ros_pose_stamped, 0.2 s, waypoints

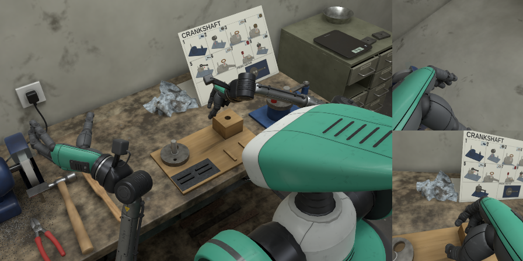R 570 -169 169, 29 29 -91, 79 -61 5, 21, tips 15 21 124, 15 72 126, 7 44 74, -10 41 66, -21 40 59. L 507 304 423, 94 -30 17, -29 -95 -11, 96, tips 15 12 123, 21 -106 124, 4 -106 125, -13 -107 122, -28 -104 102. Base. Camera -171 461 938, 60 -46 -66, -63 -77 -3
right_pose: {position: {x: 0.5701, y: -0.1689, z: 0.1689}, orientation: {x: -0.874, y: -0.439, z: -0.197, w: 0.068}}
right_gripper: {position: 0.0214}
right_thumb: {thumb_x: 0.0149, thumb_y: 0.0213, thumb_z: 0.1244}
right_index: {index_x: 0.0152, index_y: 0.0719, index_z: 0.1256}
right_middle: {middle_x: 0.0067, middle_y: 0.0435, middle_z: 0.0742}
right_ring: {ring_x: -0.0097, ring_y: 0.0407, ring_z: 0.0664}
right_little: {little_x: -0.0210, little_y: 0.0396, little_z: 0.0591}
left_pose: {position: {x: 0.5067, y: 0.3036, z: 0.4226}, orientation: {x: 0.631, y: -0.136, z: 0.760, w: 0.077}}
left_gripper: {position: 0.0960}
left_thumb: {thumb_x: 0.0150, thumb_y: 0.0120, thumb_z: 0.1231}
left_index: {index_x: 0.0211, index_y: -0.1057, index_z: 0.1242}
left_middle: {middle_x: 0.0040, middle_y: -0.1062, middle_z: 0.1253}
left_ring: {ring_x: -0.0126, ring_y: -0.1069, ring_z: 0.1215}
left_little: {little_x: -0.0281, little_y: -0.1044, little_z: 0.1022}
base: {forward: 0.0000, left: 0.0000, turn_left: 0.000}

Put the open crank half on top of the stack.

right_pose: {position: {x: 0.5839, y: -0.1111, z: 0.1686}, orientation: {x: -0.842, y: -0.507, z: -0.168, w: 0.078}}
right_gripper: {position: 0.0217}
right_thumb: {thumb_x: 0.0146, thumb_y: 0.0213, thumb_z: 0.1244}
right_index: {index_x: 0.0149, index_y: 0.0720, index_z: 0.1256}
right_middle: {middle_x: 0.0066, middle_y: 0.0435, middle_z: 0.0743}
right_ring: {ring_x: -0.0097, ring_y: 0.0407, ring_z: 0.0658}
right_little: {little_x: -0.0208, little_y: 0.0396, little_z: 0.0592}
left_pose: {position: {x: 0.5065, y: 0.3037, z: 0.4225}, orientation: {x: 0.631, y: -0.136, z: 0.760, w: 0.078}}
base: {forward: 0.0000, left: 0.0001, turn_left: 0.000}
